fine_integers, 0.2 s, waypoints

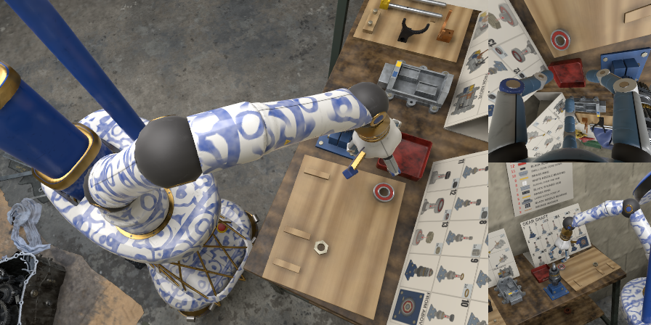R 496 386 149, 23 23 -95, -80 60 -5, 59, tips 0 -37 147, 33 19 147, -32 19 147. Base. Camera 511 -14 919, -32 27 -91, 83 55 -13
49612,38588,14886,-12731,25232,1459,5886,0,-3740,14690,3266,1885,14658,-3217,1867,14691,0,0,0

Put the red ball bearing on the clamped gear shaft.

52024,37196,10585,-13249,26275,950,5843,0,-3748,14688,3270,1888,14731,-3240,1891,14685,10,14,-1
